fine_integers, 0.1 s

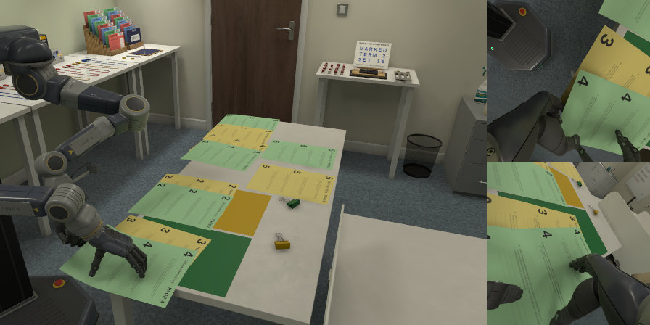R 584 126 781, 0 -15 -99, 49 86 -13, 96, tips 15 -12 123, 21 105 125, 4 107 125, -12 107 122, -28 104 102. L 467 121 805, 90 -4 -44, 44 -2 90, 25, tips 15 -20 125, 15 -75 126, 7 -44 74, -10 -40 66, -21 -39 60. Base. Camera 1329 -237 1490, -59 67 -45, 74 67 3
58423,12592,78104,7901,29932,-2225,9600,1516,-1228,12300,2087,10487,12450,396,10678,12458,-1225,10691,12191,-2837,10435,10225,46689,12080,80527,15634,14936,9321,2459,1488,-1963,12456,1501,-7454,12555,651,-4390,7425,-1018,-4023,6582,-2116,-3880,5983,0,0,0

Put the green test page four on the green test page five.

58363,12573,78011,7901,29966,-2335,9600,1511,-1235,12309,2085,10551,12452,406,10650,12454,-1221,10692,12193,-2834,10433,10236,45451,15297,80561,15634,14939,9341,2471,1498,-1879,12457,1497,-7459,12552,645,-4372,7486,-1026,-4020,6576,-2087,-3874,5983,3,28,1
